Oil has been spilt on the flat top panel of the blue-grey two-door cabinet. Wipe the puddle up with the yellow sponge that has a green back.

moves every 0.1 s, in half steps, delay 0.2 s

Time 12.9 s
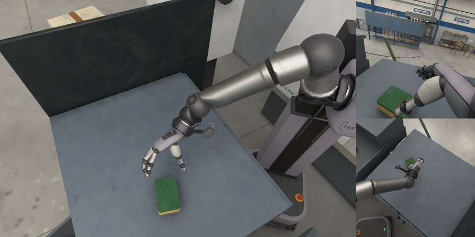C553 R493638312502577436403486480081t513489603i518589604m503590605r489590602e579571349

hold
hold
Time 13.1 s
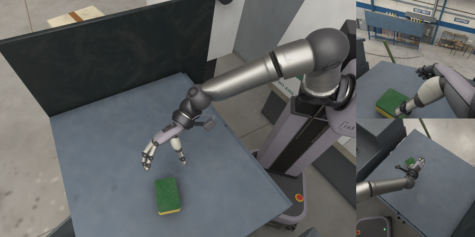C553 R493635313502577436403486480081t513489603i518589604m503590605r489590602e580571350

hold
hold
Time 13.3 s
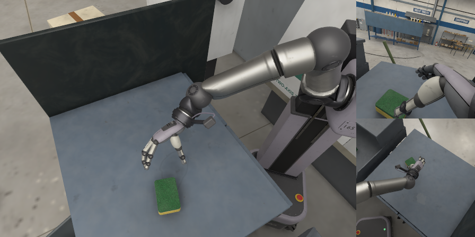C553 R493634313502577436403486480081t513489603i518589604m503590605r489590602e580571350

hold
hold
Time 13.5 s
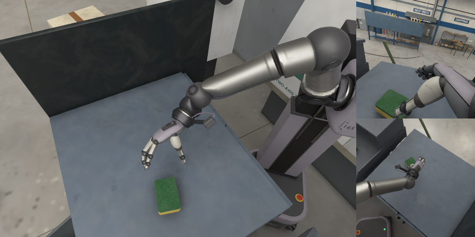C553 R493634313502577436403486480081t513489603i518589604m503590605r489590602e580570350

hold
hold
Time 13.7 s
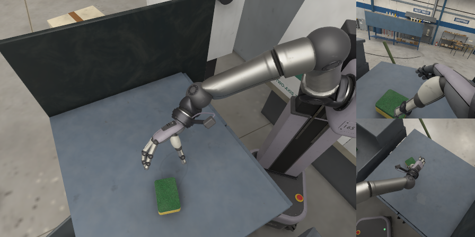C553 R493634313502577436403486480081t513489603i518589604m503590605r489590602e580571350

hold
hold
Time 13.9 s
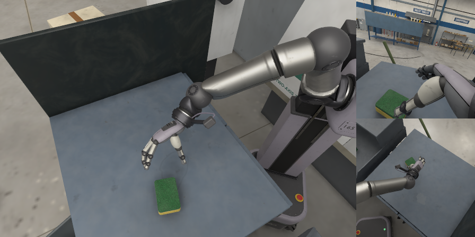C553 R493634313502577436403486480081t513489603i518589604m503590605r489590602e580571350

hold
hold
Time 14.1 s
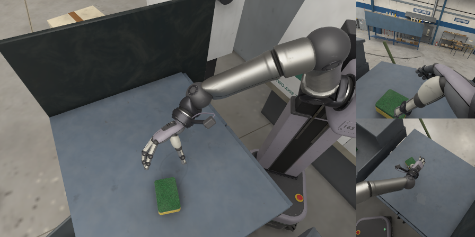C553 R493634313502577436403486480081t513489603i518589604m503590605r489590602e580571350

hold
hold
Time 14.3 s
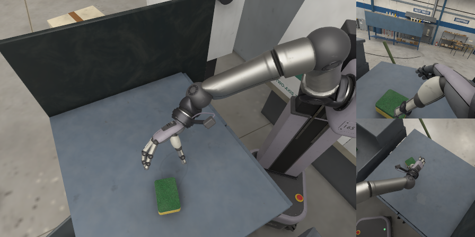C553 R493634313502577436403486480081t513489603i518589604m503590605r489590602e580571350

hold
hold
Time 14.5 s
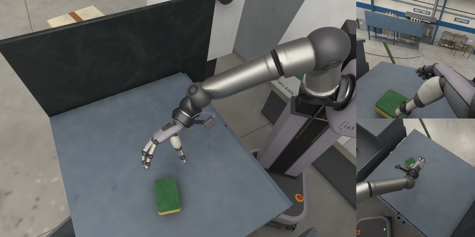C553 R493634313502577436403486480081t513489603i518589604m503590605r489590602e580571350

hold
hold
